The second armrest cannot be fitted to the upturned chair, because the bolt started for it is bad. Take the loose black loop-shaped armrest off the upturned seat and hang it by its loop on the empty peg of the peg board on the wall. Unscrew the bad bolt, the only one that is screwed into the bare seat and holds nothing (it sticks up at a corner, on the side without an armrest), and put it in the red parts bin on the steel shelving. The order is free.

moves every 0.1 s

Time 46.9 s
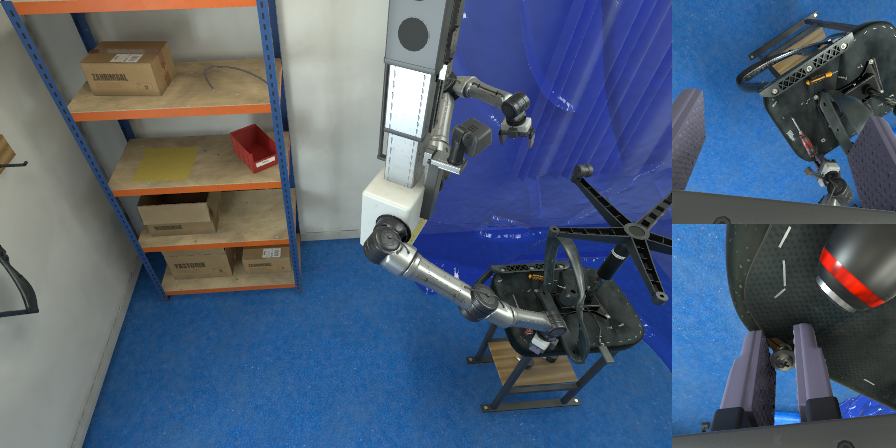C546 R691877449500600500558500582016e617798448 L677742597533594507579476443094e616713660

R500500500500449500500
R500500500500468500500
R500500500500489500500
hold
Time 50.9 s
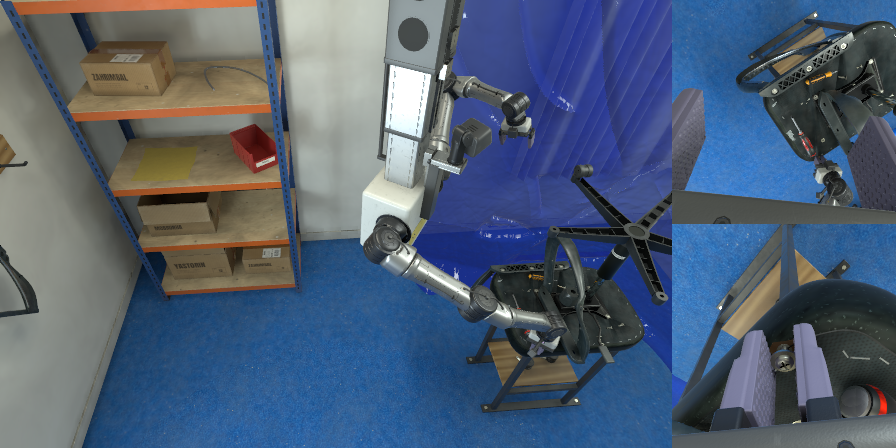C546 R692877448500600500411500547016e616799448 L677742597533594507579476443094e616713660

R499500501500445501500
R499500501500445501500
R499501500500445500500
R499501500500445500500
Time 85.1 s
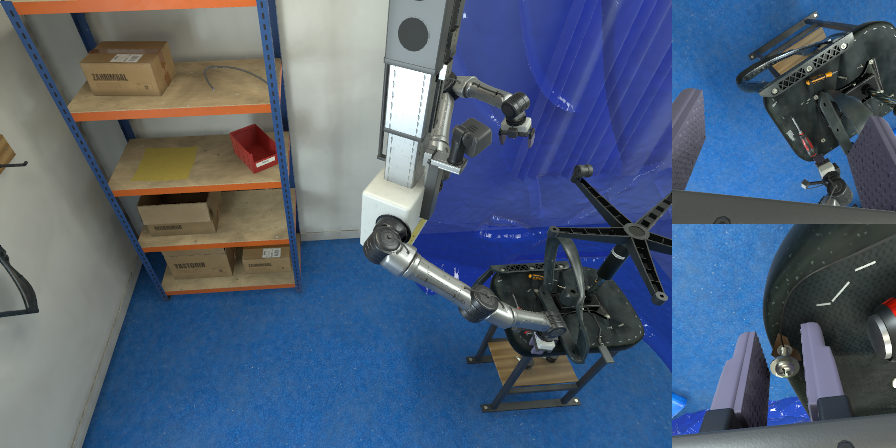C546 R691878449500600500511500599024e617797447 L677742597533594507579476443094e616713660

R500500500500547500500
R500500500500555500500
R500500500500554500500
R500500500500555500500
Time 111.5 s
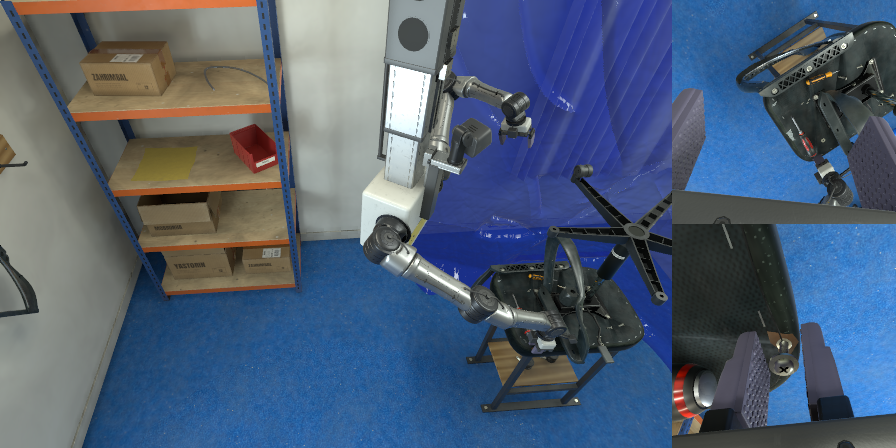C546 R691877449500600500489500401024e616797446 L677742597533594507579476443094e616713660

R500500500500555500500
R500500500500555500500
R500500500500555500500
R500500500500555500500
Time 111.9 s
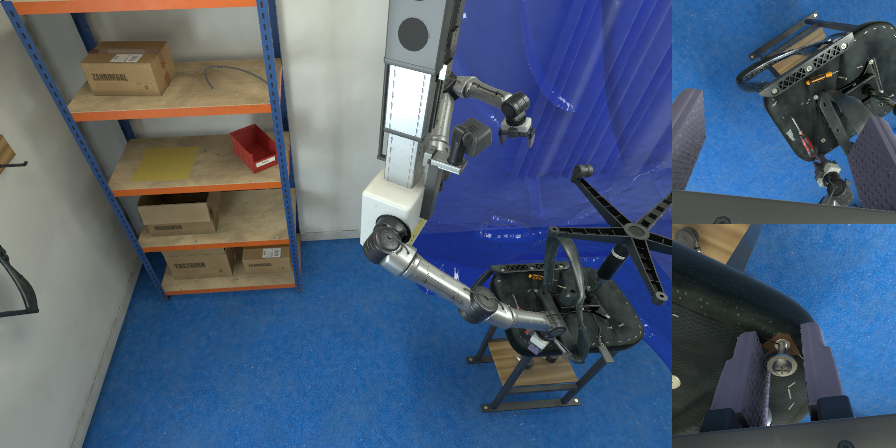C546 R691877449500600500426500433024e616798446 L677742597533594507579476443094e616713660

R500500500500555500500
R500500500500554500500
R500500500500554501500
R500500500500555501500
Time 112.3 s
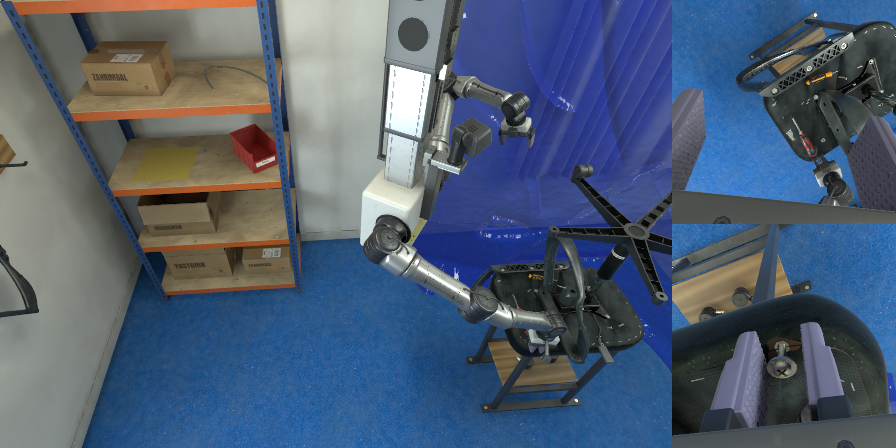C546 R691877449500600500402500519024e616798447 L677742597533594507579476443094e616713660

R500500501500555500500
R499500500500555500489
R499500500500555500500
R500500500500547500500
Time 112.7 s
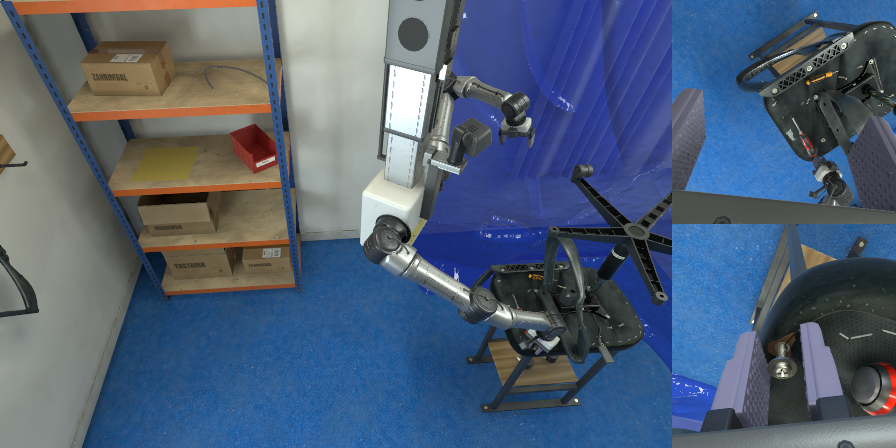C546 R691877449500600500447500585019e616798446 L677742597533594507579476443094e616713660

R501501500500509500500
R500501501500467500500
R499500501500448500500
R499500501500445500496
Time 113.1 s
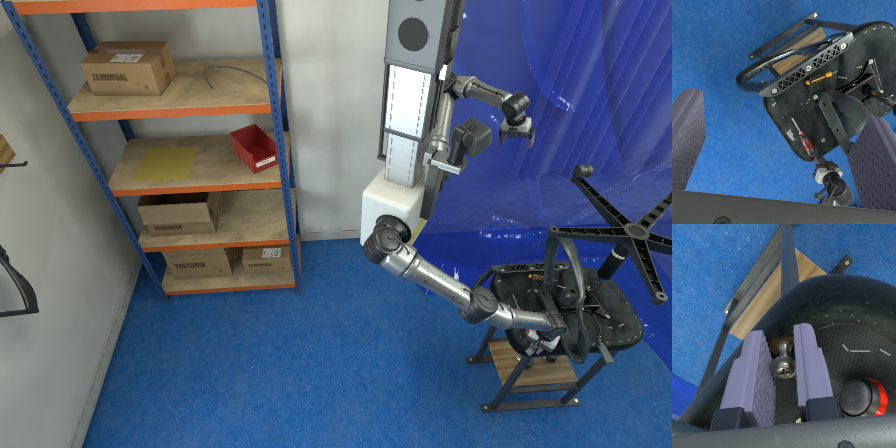C546 R691877449500600500421500562016e616798446 L677742597533594507579476443094e616713660

R499500501500445500500
R499500501500444500500
R499500501500444500500
R499500501500445500500
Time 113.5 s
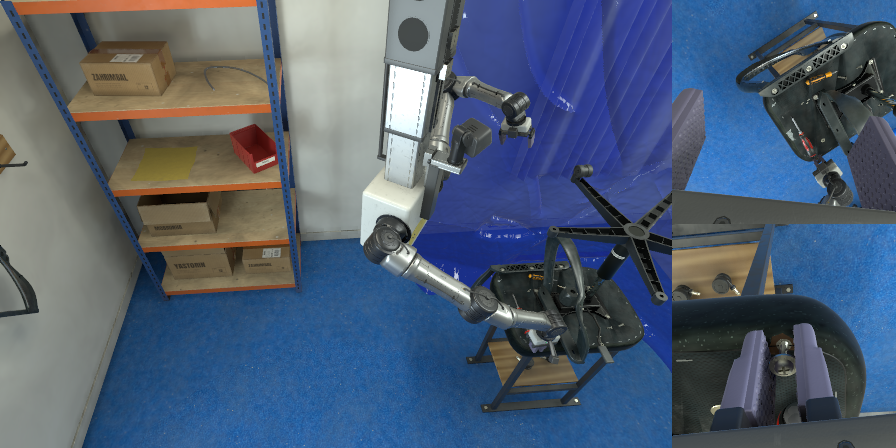C546 R691877449500600500404500473016e616798446 L677741597533594507579476443094e615713660

R499501500500445500500
R499501499500445500500
R499500499500445500500
R499500499500445500500
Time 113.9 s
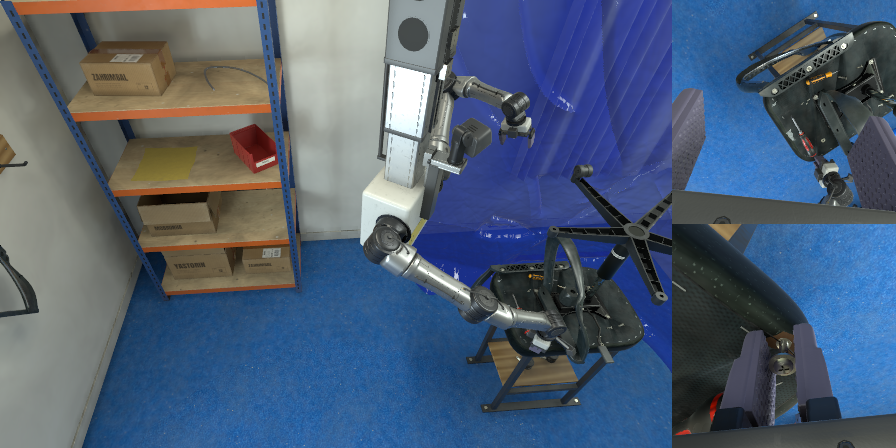C546 R691877449500600500456500410016e616798446 L677742597533594507579476443094e615713660

R500500499500445500500
R500500500499445500507
R500500500500445500506
R500500500500445500500
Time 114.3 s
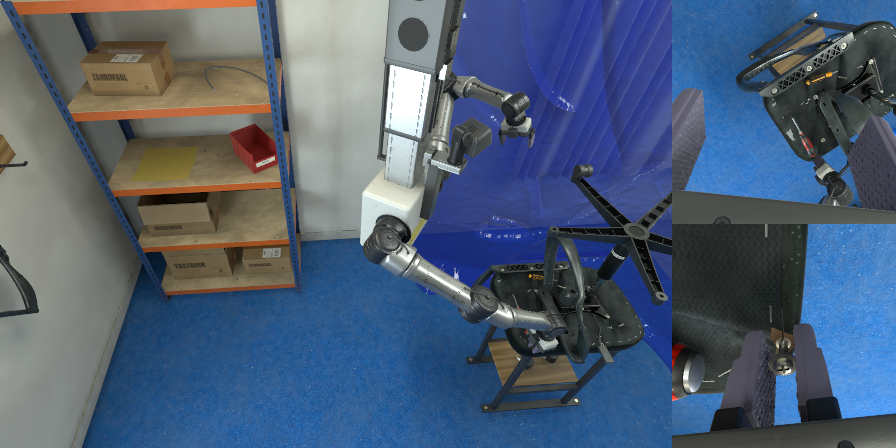C546 R691877449500600500527500404016e616797446 L677742597533594507579476443094e616713660

R500500501500445500500
R500500501500445500500
R500500501500445500500
R499500502501445500500
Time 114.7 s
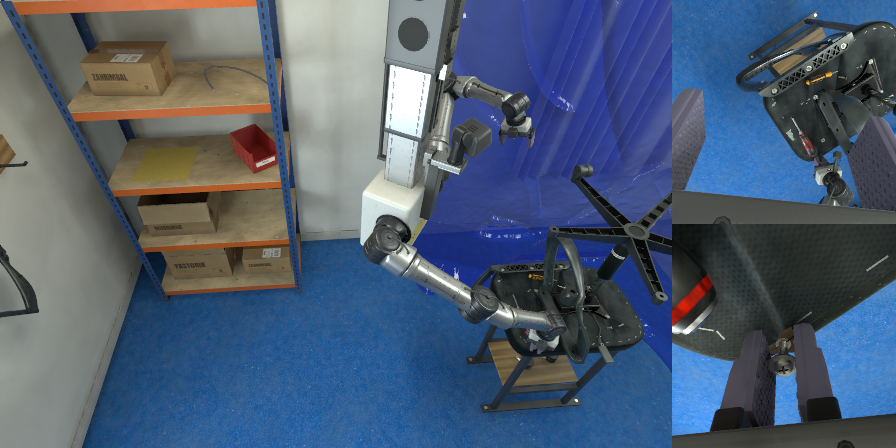C546 R691877449500600500593500464016e616797446 L677742597533594507579476443094e616713660

R499500501500445500500
R499500501500445501500
R499500500500445501500
R499500500500445500500
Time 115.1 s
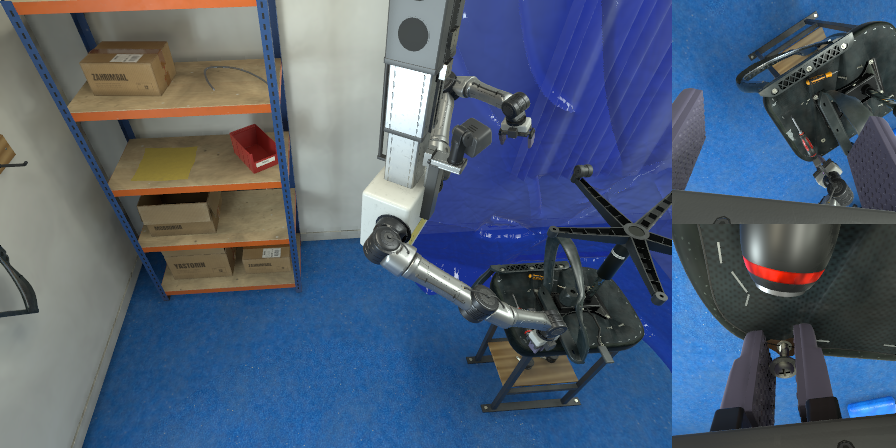C546 R691877449500600500589500545016e617797447 L677741597533594507579476443094e615713660

R499500499500445500500
R499500499500445500510
R500500499500445500508
R500500499500449500500
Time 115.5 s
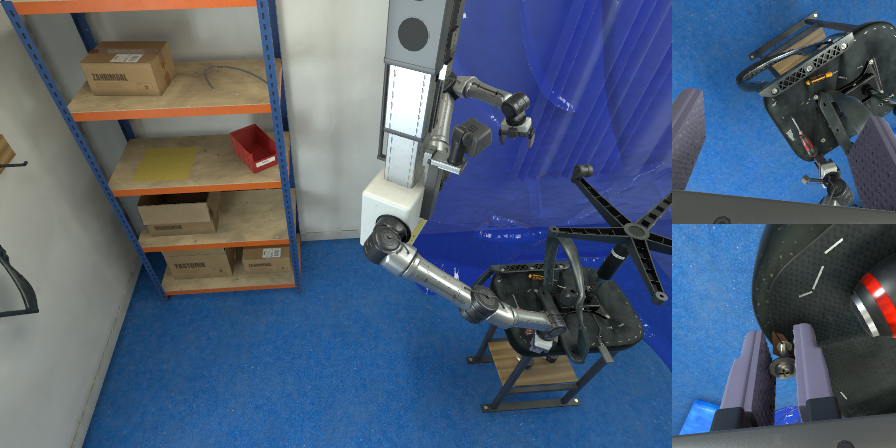C546 R691877449500600500537500593016e616797446 L677742597533594507579476443094e615713660

R500500500500468500500
hold
hold
R500500500500500500500
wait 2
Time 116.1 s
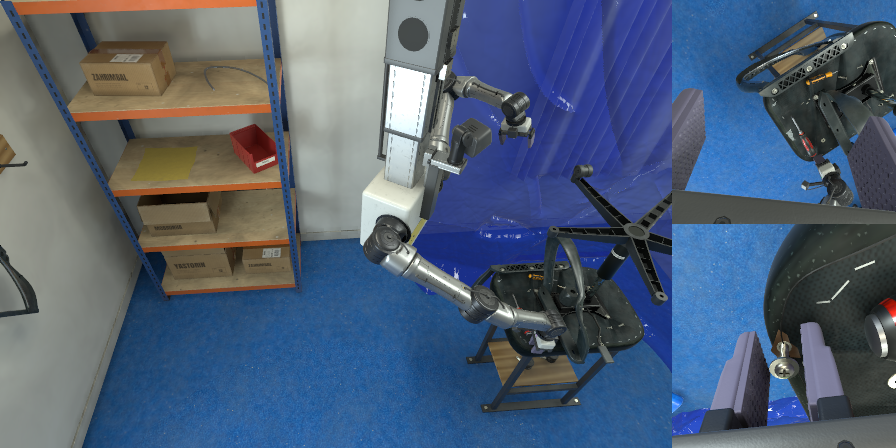C546 R691877449500600500509500600024e616797446 L677742597533594507579476443094e616713660

R500500500500523500500
R500500500500546500500
R500500500500555500500
R500500500500555500500
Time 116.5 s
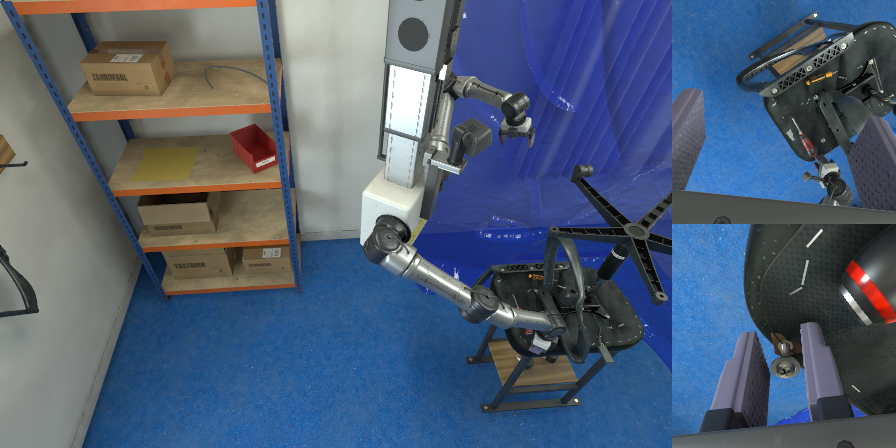C546 R691877449500600500551500586024e616797446 L677742597533594507579476443094e616713660

R500500500500555500500
R500500500500555500500
R500500500500555500500
R500500500500555500500
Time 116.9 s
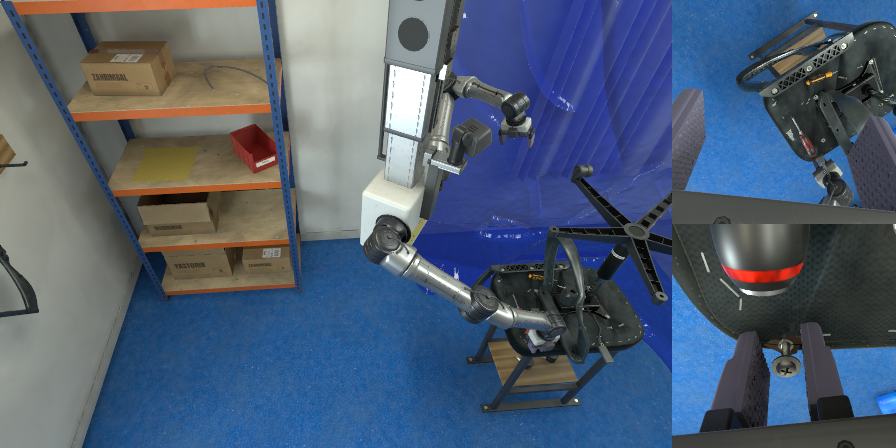C546 R691877449500600500598500520024e616797446 L677742597533594507579476443094e616713660

R500500500500555500500
R500500500500555500500
R500500500500555500500
R500500500500555500500
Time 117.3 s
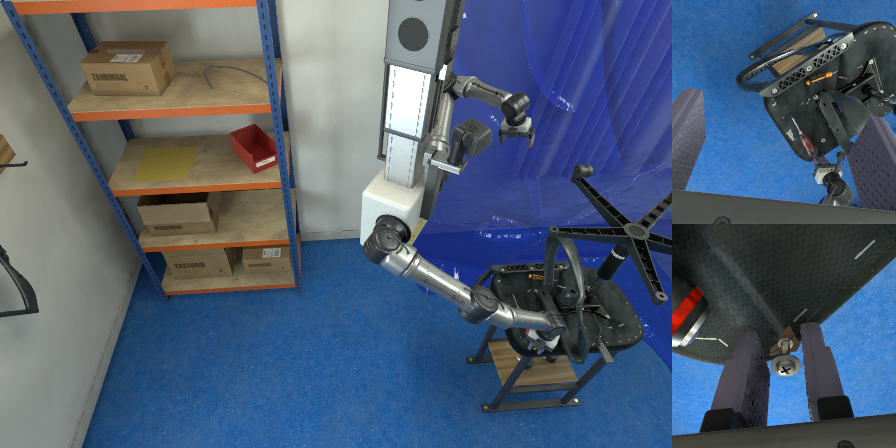C546 R691877449500600500581500441024e616797446 L677742597533594507579476443094e616713660

R500500500500555500500
R500500500500555500500
R500500500500555500500
R500500500500555500500
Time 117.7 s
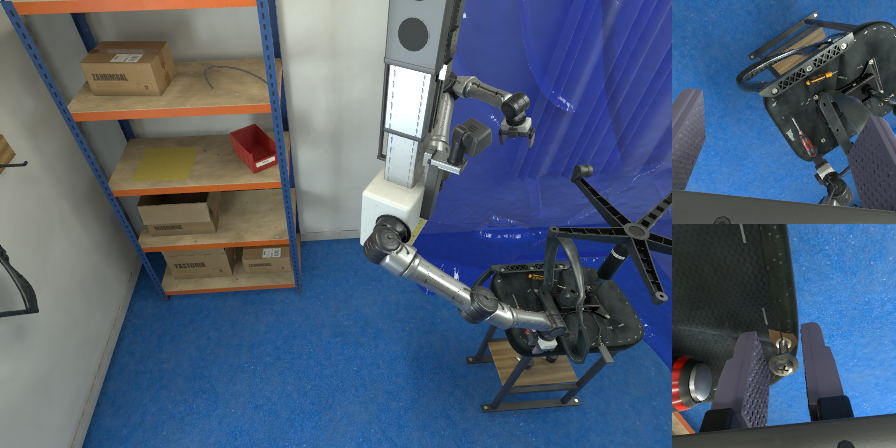C546 R691877449500600500500500400024e616798446 L677742597533594507579476443094e616713660

R500500500500555500500
R500500500500555500500
R500500500500555500500
R500500501500555500500
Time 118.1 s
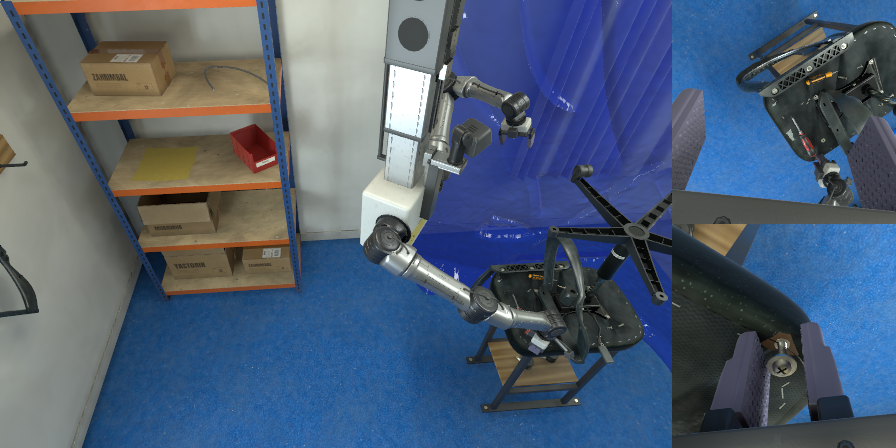C546 R691877449500600500426500433024e616798446 L677742597533594507579476443094e616713660

R500500501500555500500
R500500500500554500500e501497500
R500500500500555500500
R500500500500555500500
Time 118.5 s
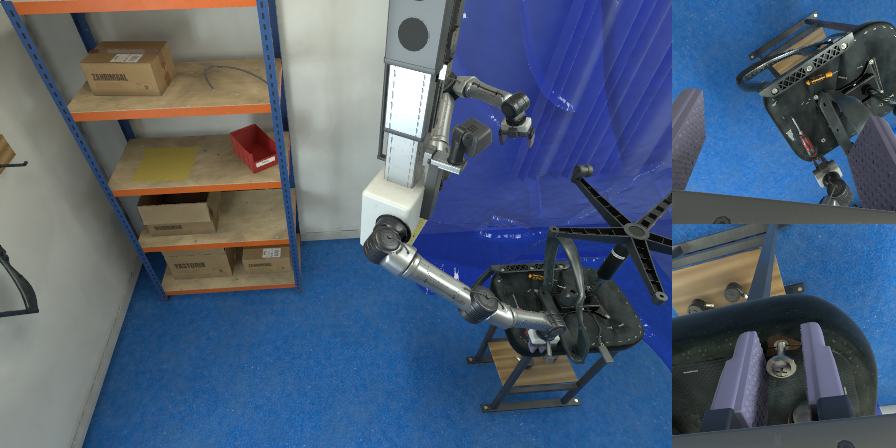C546 R691877449500600500400500509024e616797446 L677742597533594507579476443094e616713660

R500500500500555500500
R499500500500555500489
R500500500500555500500
R500500499500547500500
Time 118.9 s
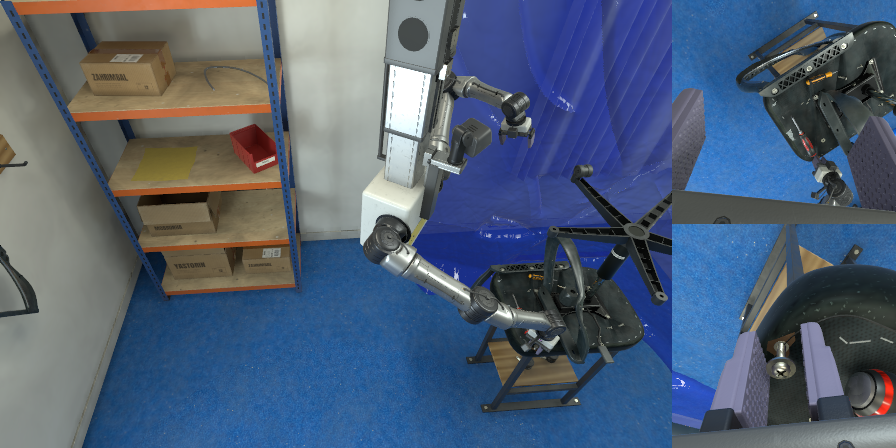C546 R691877449500600500440500580024e616798446 L677742597533594507579476443094e616713660

R500500500500509500500
R500500500500468500500
R499500501500448500500
R499500501500444500500
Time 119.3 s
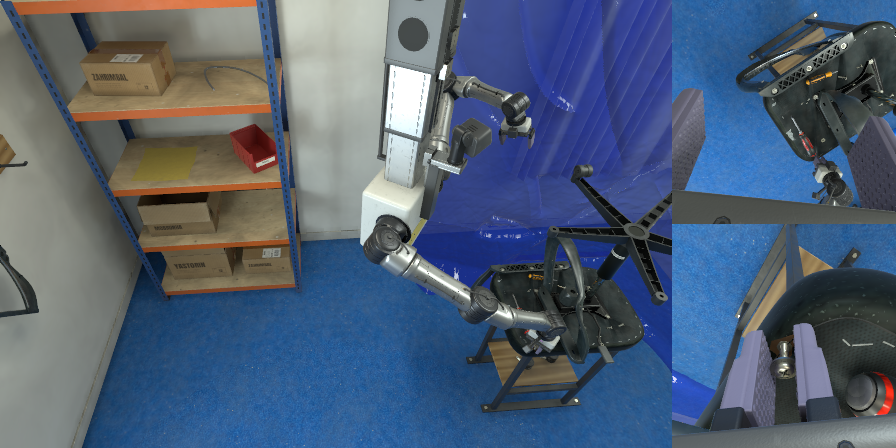C546 R691877449501600500421501562016e616797446 L677742597533594507579476443094e616713660

R499500501500445501496
R499500502500445501500
R499500502500444500500
R498500501500444500500
